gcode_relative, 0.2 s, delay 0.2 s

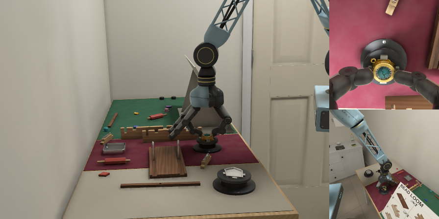R 522 217 50, 0 0 -100, 94 34 0, 30, tips 0 -29 158, 30 122 160, 0 25 160, -30 122 159. Base. Camera 225 1454 468, 33 -91 -25, -94 -33 -4

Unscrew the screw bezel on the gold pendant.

G91 G1 X-0.9 Y-0.2 Z-0.6 A0.0 B-0.1 C9.0 S14.6
M100 (thumb) 0.0 8.1 -3.8
M100 (index) 0.0 -4.3 4.1
M100 (middle) 0.0 -7.5 -5.6
M100 (ring) 0.0 -4.2 4.0
